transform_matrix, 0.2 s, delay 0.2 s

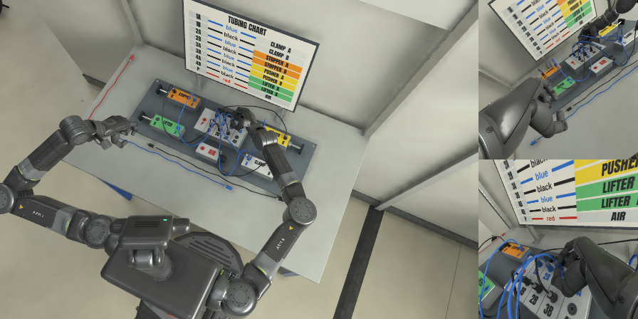R 644 91 904, -13 79 -60, 99 16 1, 1, tips 17 34 106, 19 57 107, 7 45 63, -10 43 55, -22 42 51. L 358 361 1025, -3 -18 -98, -99 17 0, 13, tips 18 -27 107, 18 -66 108, 7 -43 74, -10 -40 66, -22 -40 59. Base. Camera 79 -202 2094, 33 15 -93, 42 -91 0
right matrix: -0.104 0.986 -0.127 0.644 0.595 0.164 0.787 0.091 0.797 0.006 -0.604 0.904; gripper: 0.001; thumb: 0.017 0.034 0.106; index: 0.019 0.057 0.107; middle: 0.007 0.045 0.063; ring: -0.010 0.043 0.055; little: -0.022 0.042 0.051
left matrix: -0.166 -0.986 -0.030 0.358 -0.970 0.169 -0.176 0.361 0.179 0.000 -0.984 1.025; gripper: 0.013; thumb: 0.018 -0.027 0.107; index: 0.018 -0.066 0.108; middle: 0.007 -0.043 0.074; ring: -0.010 -0.040 0.066; little: -0.022 -0.040 0.059
base: 0.000 0.000 0.000

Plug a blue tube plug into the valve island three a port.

right matrix: -0.081 0.986 -0.144 0.644 0.601 0.164 0.782 0.088 0.795 -0.023 -0.606 0.886; gripper: 0.000; thumb: 0.019 0.040 0.103; index: 0.020 0.051 0.104; ring: -0.010 0.043 0.056; little: -0.021 0.042 0.051
left matrix: -0.167 -0.986 -0.029 0.358 -0.970 0.169 -0.176 0.361 0.178 -0.001 -0.984 1.025; thumb: 0.018 -0.028 0.107; middle: 0.007 -0.044 0.073
